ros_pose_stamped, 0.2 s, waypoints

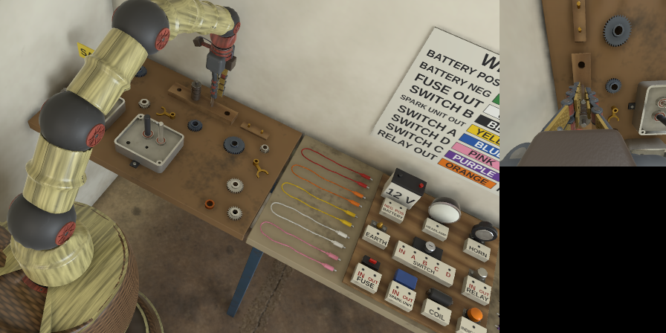R 739 11 98, 0 0 -100, -100 -7 0, 8. Base. Camera -192 -467 1169, 56 18 -81, 50 -85 16
pose: {position: {x: 0.7389, y: 0.0107, z: 0.0978}, orientation: {x: 0.732, y: -0.682, z: 0.003, w: 0.000}}
gripper: {position: 0.0083}
base: {forward: 0.0000, left: 0.0000, turn_left: 0.000}

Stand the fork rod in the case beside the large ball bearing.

pose: {position: {x: 0.7243, y: 0.0141, z: 0.1352}, orientation: {x: 0.731, y: -0.682, z: 0.000, w: 0.001}}
gripper: {position: 0.0000}
